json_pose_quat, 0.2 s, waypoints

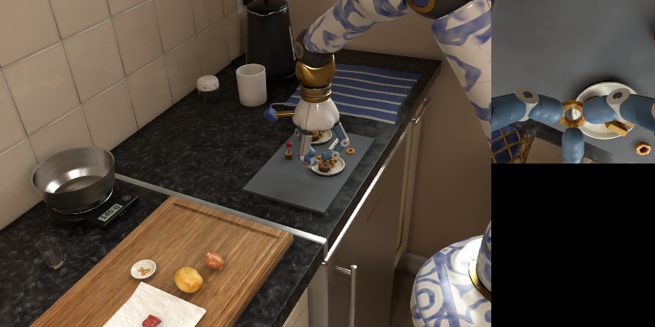R 391 -279 54, 1 1 -100, -39 -92 -1, 19, tips 0 -18 133, 15 8 132, -16 9 132. Base. Camera 361 619 659, 16 -81 -56, -99 -14 -9
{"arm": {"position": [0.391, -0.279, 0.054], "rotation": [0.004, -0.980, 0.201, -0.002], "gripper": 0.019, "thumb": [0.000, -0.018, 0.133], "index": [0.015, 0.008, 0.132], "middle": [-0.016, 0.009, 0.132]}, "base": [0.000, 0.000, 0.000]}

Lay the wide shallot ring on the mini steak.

{"arm": {"position": [0.377, -0.300, 0.054], "rotation": [0.003, -0.980, 0.201, -0.001], "gripper": 0.004, "thumb": [0.000, -0.015, 0.131], "index": [0.011, 0.006, 0.130], "middle": [-0.012, 0.007, 0.130]}}
